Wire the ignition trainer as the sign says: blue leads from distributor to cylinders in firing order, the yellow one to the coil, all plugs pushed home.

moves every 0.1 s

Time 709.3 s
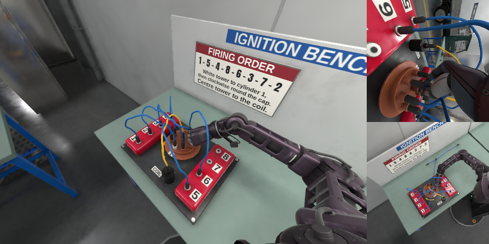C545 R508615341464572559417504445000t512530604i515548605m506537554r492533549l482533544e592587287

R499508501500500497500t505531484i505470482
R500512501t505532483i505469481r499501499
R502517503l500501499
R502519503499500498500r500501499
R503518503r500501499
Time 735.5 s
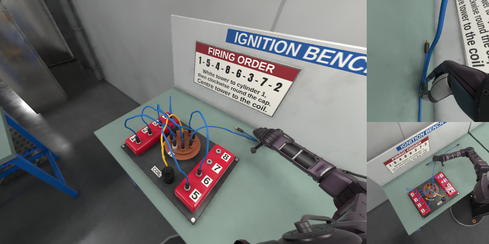C545 R597644359548588509482500598014t513521605i512558605m505537563r492534556l482533550e601586271

hold
hold
Rt500506500i500494500
hold
Rt500506500i501494500
Rt500505500i501494500
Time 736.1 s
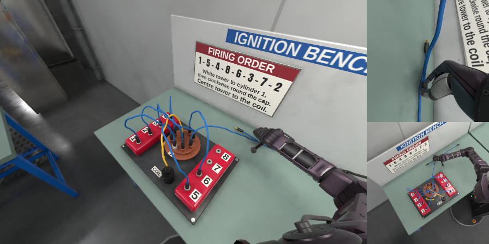C545 R597644359548588509482500598005t513526605i513553606m505537563r492534556l482533550e601586271

Rt500501500i500497500
Rt501509497i502490496m500500499r500500499l500500499
Rt502518493i503481492m500500497r500500497l500500498
Rt503525489i504476489l501500498
Ri504478489m500500497l501500498
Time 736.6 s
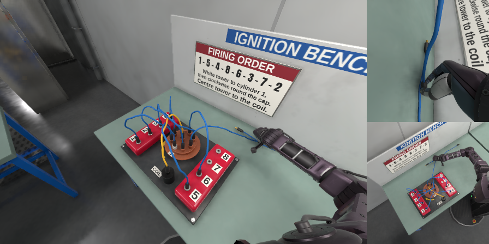C545 R597644359548588509482500598002t513528604i514550605m505537560r492534553l482533548e601586271

R500499500t503525489i505477489m500500497r500500498l501501498
Rt503524490r500500498
Rm500500497r500500498l500500498
R499499499
Rt503524489m500500498r500500498l500500498
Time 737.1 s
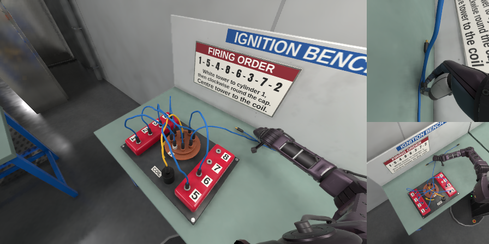C545 R597643359548588509482500598003t513528604i513550605m505537556r492534551l482534546e601586271

Rm500500498r500500498
hold
Rm500500498r500501498l500501498
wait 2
Rt501513496i502488496
Rt500500501i500499500m500500501r500499501l500499501
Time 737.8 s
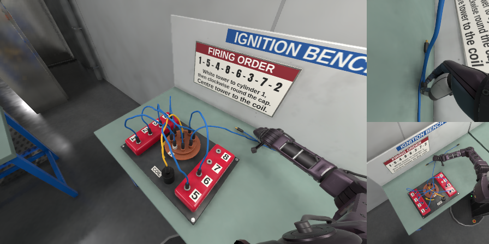C545 R597643359548588509482500598003t513528604i513551605m505537553r492535548l482535543e601586271

Rt500498500i500502500
Rt500497500i500504500
Rt500495499i500506500m500500502r500500501l500500501
Rt500495500i500506500m500501503r500500502l501499502
Ri499503500m500500504r500501504l501499504
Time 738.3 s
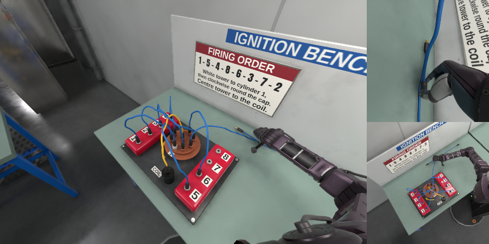C545 R597643359548588509482500598013t513522604i513558605m505538556r492534550l482533545e601586271

Ri500501500m500501503r500500503l500500503
R500500500m500500502r500499503l500500502
R501501500m500500502r499500502l500500501
Rr500500502l500500501
Rm500500502l500500501
R499500500r500500502l500500501
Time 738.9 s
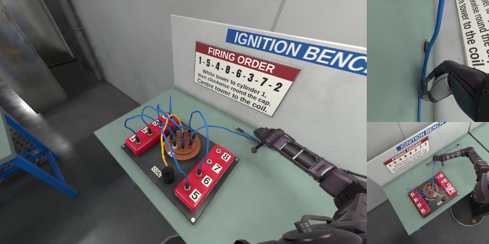C545 R598644359548588509482500598014t512521605i513558606m505537560r492533554l482533548e601586271

Rl500500501
Rm500500501l500500501
Rt500506500i500495500m500499501
R498498500m500499501
R497498500i500494500
R497498500t500505500i500494500
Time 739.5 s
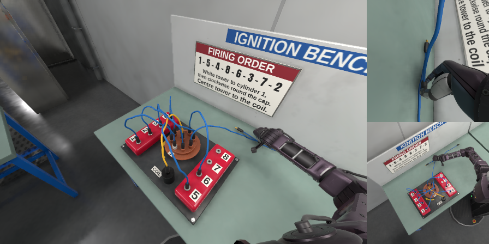C545 R597644359548588509482500598006t513526605i513553606m506537562r492533556l482533550e601586272

R498499500t500505500i500494500
Rt501504498i501495498
Rt502514495i503486494m500500498r500500498l501500499
Rt503523491i504478490m500500497l501500498
Rt503525489i504477489r500500497
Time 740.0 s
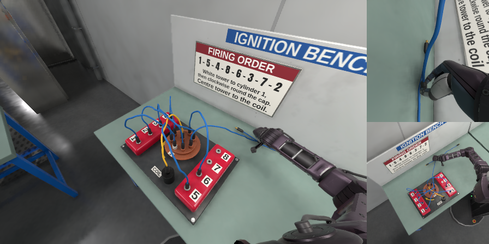C545 R597644360548588509482500598003t513528604i514550605m506537560r492533554l482533548e601586272

Rm500500497l500500498
Rr500500498l500500498
Ri504477489m500500497r500500498
Rr500500498l501500498
hold
R496493499500500501500m500500498r500500498l500500498
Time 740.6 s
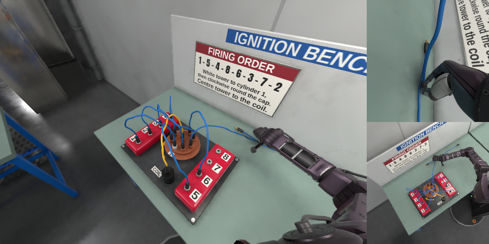C545 R597643360547588509482500598002t513528604i513550605m506537556r492533551l483533545e601586272

R490482497500500503500
R480471494500500505500
R467464491501499509500m500501498r500501498l500501499
R458462488501499512500
R453463487500498514500
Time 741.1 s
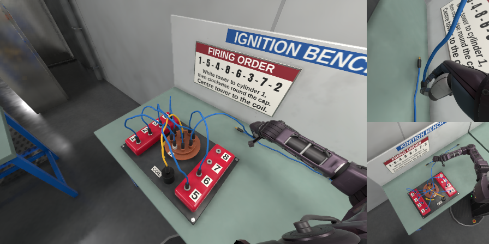C545 R584629356535593510482496598003t513528604i513550605m506538553r492534548l482534543e605579271

R451465487500498514500
R450466487500498515500r499501499l500501499
R450467488500498516500
R449467488500497517500
R449467488501496517500
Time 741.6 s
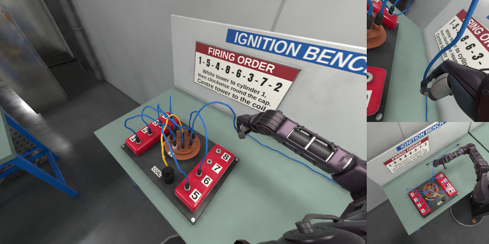C545 R559613350510599511479491597003t513528604i513550605m506538553r491535547l482535543e605577272

R450467489501496518500r500501500
R453467491501495519500
R457468494500494520500
R464469498500493520500
R472472501499492520500
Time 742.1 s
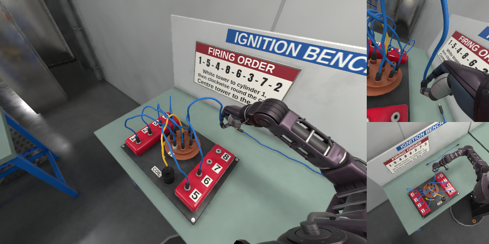C545 R537597347476597511474483595003t513528604i513550605m506538553r491536547l482535543e601581277

R482476502496492518500
R490481500491492515500
R494493491487494511500
R494512477484497508500
R493530467485499507500
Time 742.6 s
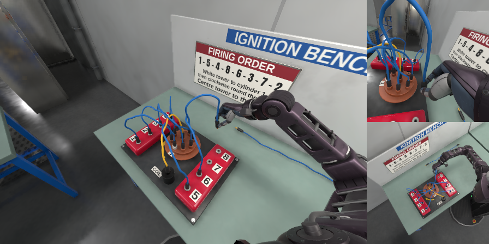C546 R532594341456589490468495595003t513528604i513550605m506538553r491536547l482535543e601580278

R492541462489500509500
R492547463493500511500
R493547467495501511500
R494543475497501509500
R495535484498500506500
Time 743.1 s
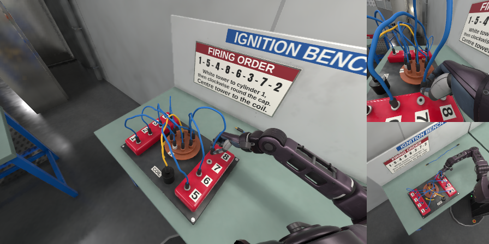C545 R529615326442579482470499595003t513528604i513550605m506538553r491536547l482535543e604587261

R497524491499500503500
R498512496
R499504499500500500500
hold
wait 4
R498500500
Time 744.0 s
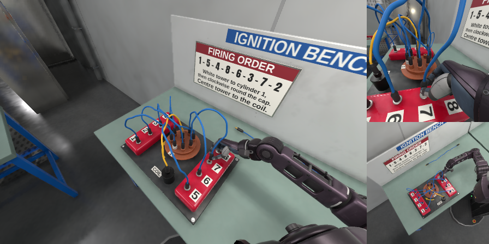C545 R528620324440578482469499595003t513528604i513550605m506538553r491536547l482535543e603590258

hold
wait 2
R498503501
R498506501
R498507501
R499505500
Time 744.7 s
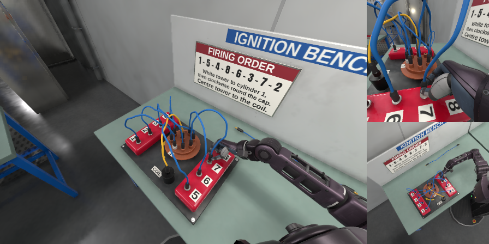C545 R528622325440578482469499595003t513528604i513550605m506538553r491536547l482535543e603591258

R499503500
R499503500
R499503500
R499503500
hold
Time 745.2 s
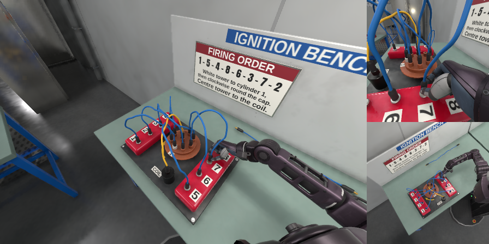C545 R528624325440578482469499595003t513528604i513550605m506538553r491536547l482535543e602592258

hold
hold
R498503499
R498506498
R498508498
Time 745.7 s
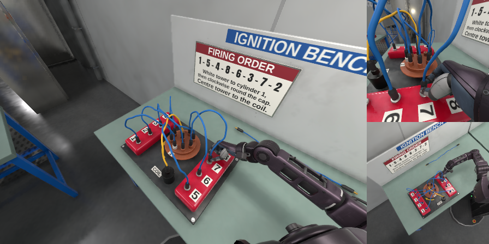C545 R528624325440578482470499595003t514528604i514550605m506538553r491536547l482535543e602592258

R498510498
hold
hold
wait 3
R499503499t501512496i502488496
R499501500t500499500i500499500
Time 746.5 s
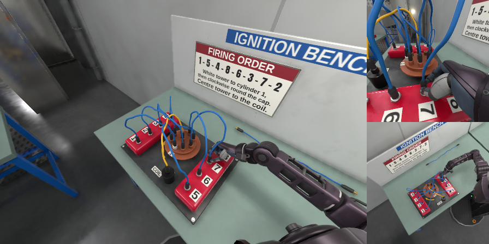C545 R528625325440578482470499595003t514528604i514551605m506538553r491536547l482535543e602593257

Rt500498500i500502500
R498500500499500501500
R499491500498500505500
R500483500496501510500
R500485500497501508500
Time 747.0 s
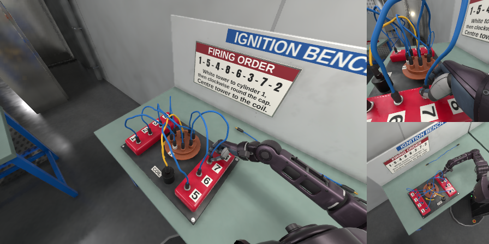C545 R528622324435574480470500595006t514526604i514553605m506538553r491536547l482535543e602592257

hold
Rt499499500i499500500m500499503r500500502l500499503
Rm500499506r500499503
Ri499501500m500499506r500498504l500498505
Rm500500503r500499505l500500503
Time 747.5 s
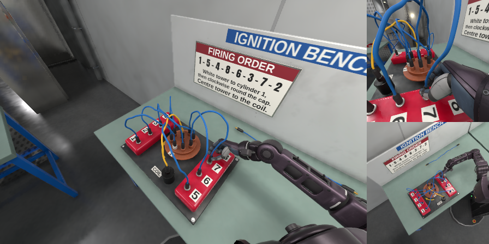C545 R528621324433571479470500596007t513525604i513553605m506536559r492534551l482533547e603591257

Rm500500502r500500503l500500502
R499501500m499500502r500501503l501500501
Rr500500502l500500501
Rm500500502l500500501
Rm500500502l500500501
hold
Rr500500501
R500499500
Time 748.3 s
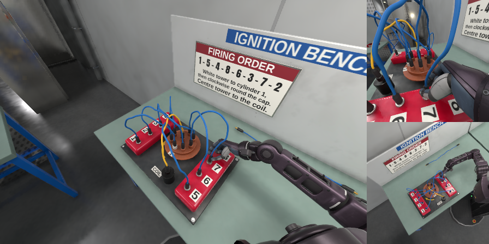C545 R528621324433571479470500596007t513525604i513554605m505536562r492534555l482533549e603591257

R501497500
R501498500t499503500i500496500l501499501
R500500500
R500503500i501495500
R499504500t500503500i501495500
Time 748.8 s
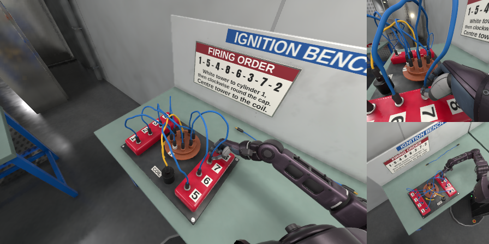C545 R528621325433571479470500596002t512528604i513550605m505536562r492534556l482533550e603591257

R498503499501500498500i500501500
R496502497504500494500t500501500i500497499
R495501497505500492500t500507498i501491497m500500498r500500498l500500499
R496501498t501512496i502485495m500500497l500500498
Rt501514495i502486494r500500497l501500498
